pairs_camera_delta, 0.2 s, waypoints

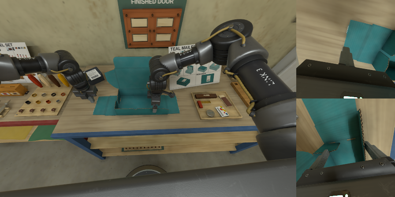R 39 23 684, -2 46 89, -2 89 -46, 110. L -351 13 691, -3 58 82, 100 -2 4, 0. Base. Camera 619, 0 -62 -78

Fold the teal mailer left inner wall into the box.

R: position x=+2 y=+8 z=+8 rotation rx=-3.0 ry=+0.3 rz=-0.2 | L: position x=-17 y=+18 z=+24 rotation rx=-3.2 ry=+1.5 rz=+3.0 grip=+1 | base forward=+0 left=+0 turn_left=+0.0
